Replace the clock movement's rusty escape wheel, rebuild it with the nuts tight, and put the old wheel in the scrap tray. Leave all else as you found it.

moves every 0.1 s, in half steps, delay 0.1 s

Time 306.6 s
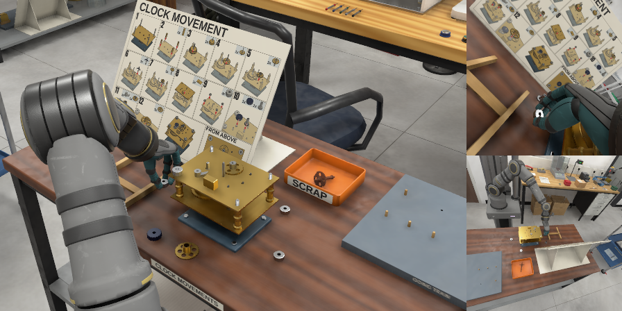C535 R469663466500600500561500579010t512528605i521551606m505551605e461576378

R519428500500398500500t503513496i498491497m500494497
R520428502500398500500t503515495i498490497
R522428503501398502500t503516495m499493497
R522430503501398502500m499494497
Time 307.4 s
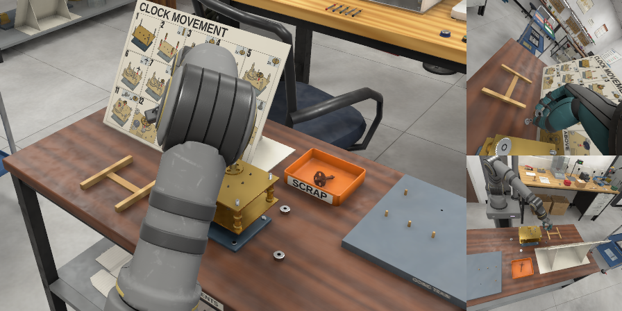C535 R477642467502600499450502587009t513529605i521551606m505550605e496571371

R572490509499396504500
R575498510499396504500
R565508507499410503500
R552518504499430503500
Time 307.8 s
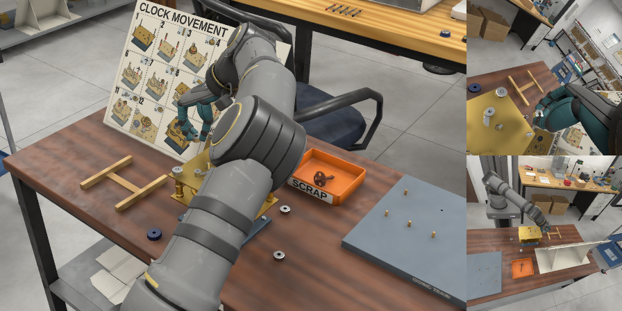C535 R488639469501600501410500543009t513529605i521551606m505550605e509586380

R534518500498456501500
hold
Rt502513496m500495498
Rt502511497i497491497m500496499
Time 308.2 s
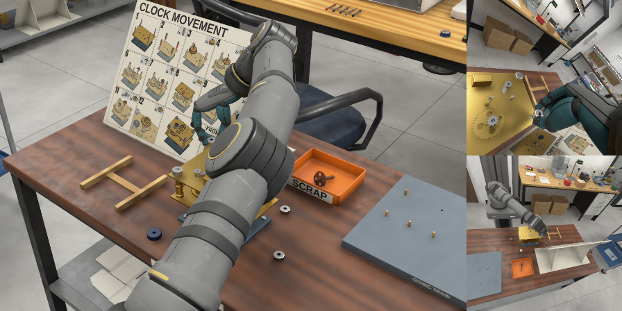C535 R493642469500600500402500519009t513529605i521551606m505550605e508599390

hold
hold
hold
hold
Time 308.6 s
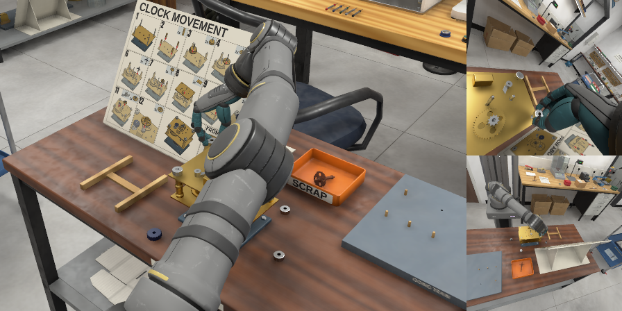C535 R493642469500600500402500519010t513528605i520551606m505549605e507600390

R499498498
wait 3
R501500497
R500502500
R500504500
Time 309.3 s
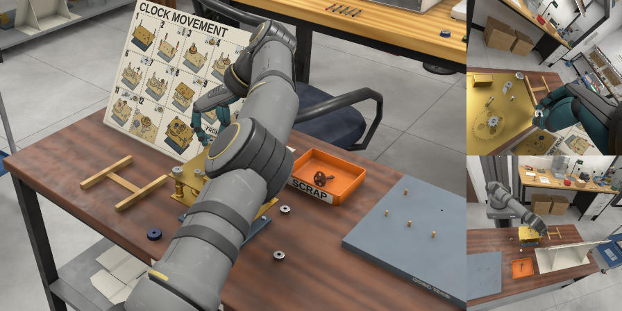C535 R493642469500600500402500519010t513528605i520551606m505549605e508599390

R500506500
R502508499
R502508499
R502510499
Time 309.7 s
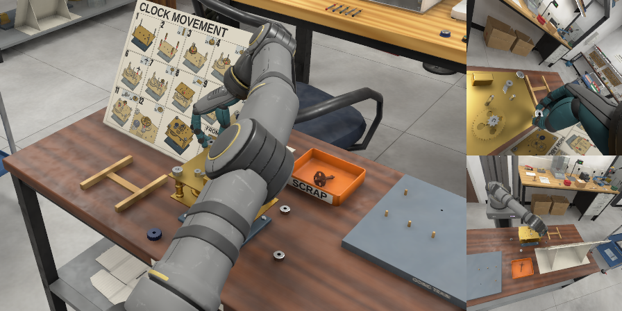C535 R493643469500600500402500519010t513528605i520551606m505549605e508600390

R501510497
R501508497t500512496m501497498
hold
R500502500
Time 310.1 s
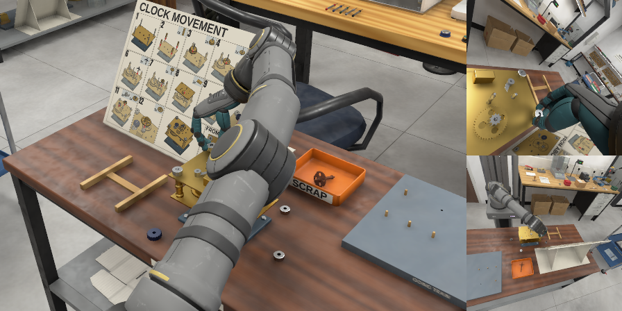C535 R493645469500600500402500519010t513528605i520551606m505550605e508600390

Rt501514496i498490497
Rt501515495m500495498
Rt501516494i498489496
R502498499
Rt501516495
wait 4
R500498500500538500500t501514496i498490497m500496499
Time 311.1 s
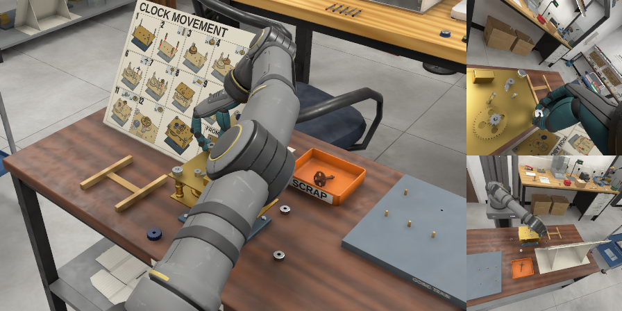C535 R493645469500600500402500519010t513528605i521551606m505550605e508600390

R500498500500578500500t501512496i498491497m500497499
R501500497500614500500t501513496
R501500497500628500500t501515495i497491497m500497498
R499502498502636499500t502517494i497490496m500496498
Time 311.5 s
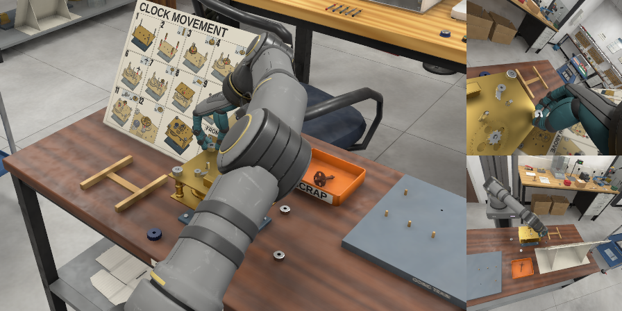C535 R493645470500600500414501551010t512527605i521550606m505549605e512590381

R499502498502638499500i497491497
R501502497502636499500
R502500499503630501500
R502500499503626501500t505516495
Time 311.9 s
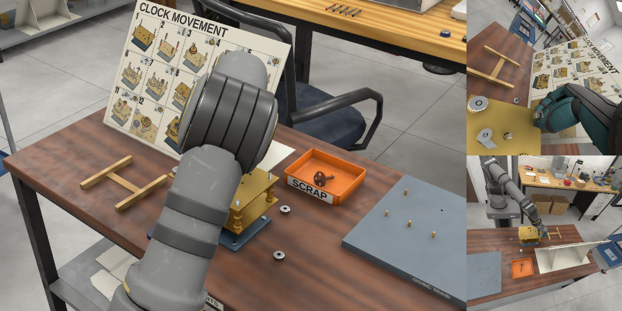C535 R493645469501600499487502599010t510528605i520550606m505550605e493570371

R501498502502626499500
R501498502501628497500
R501498502501632496500
R503498503503636495500
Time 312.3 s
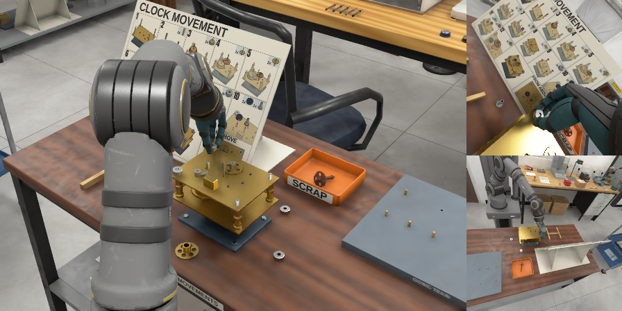C535 R493645469498600499549502587010t511528605i520550606m505550605e478569372

R503498503501638496500
R503498503501636496500
R503498501501630496500
R501498502499618498500
